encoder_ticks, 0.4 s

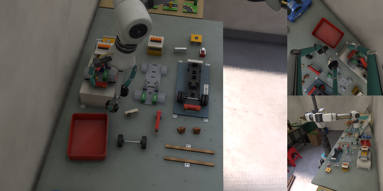R joints 97 23 -100 65 -87 71 -77, 706 -38 163, 22 10 -97, 49 -87 2, 101, tips 0 -58 200, 48 27 200, -51 29 200. Torso joints 368. Camera 372 553 1016, 22 -58 -79, -92 -39 3
3149,2311,907,2792,1058,2853,1172,101,0,-58,200,48,27,200,-51,29,200,368

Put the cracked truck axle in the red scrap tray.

3099,2152,902,2607,1045,2780,940,100,0,-57,200,48,27,200,-50,28,200,367
